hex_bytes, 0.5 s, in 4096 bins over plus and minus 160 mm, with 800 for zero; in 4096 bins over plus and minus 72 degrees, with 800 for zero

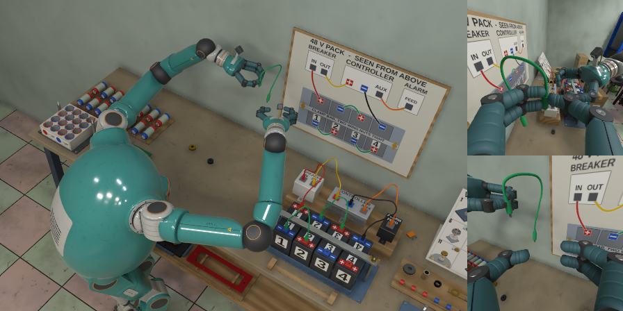R 215 1193 1347, 11 24 96, 99 1 -11, 42, tips 0 -30 130, 12 29 130, -12 29 131. L 158 1136 1430, 86 23 -45, -46 0 -89, 3, tips 0 11 130, 12 -8 130, -12 -11 131. Base. Camera 1603, 4 73 68, 100 -5 0

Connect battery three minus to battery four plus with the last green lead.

78379F9047AB81E80AAA2800800800800800800800800800800800800800800800FFF800800800800800800800800800800800800
